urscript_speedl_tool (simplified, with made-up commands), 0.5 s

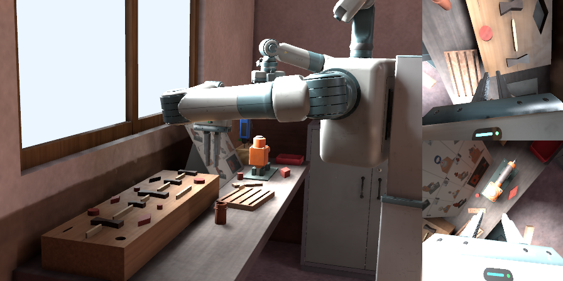R 234 239 2129, 0 100 0, 98 0 19, 56. L 11 397 1842, 0 100 0, -93 0 37, 21. Base. Camera 528, 0 17 99, 100 -2 0

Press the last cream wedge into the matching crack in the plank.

right: speedl(in_tool([0.000, 0.000, 0.000, 0.00, 0.00, 0.00]), a=5)
right: rq_move(144)
left: speedl(in_tool([-0.148, -0.115, 0.103, 0.00, 0.00, 0.11]), a=5)
left: rq_move(214)
set_base([0.000, 0.000, 0.000])
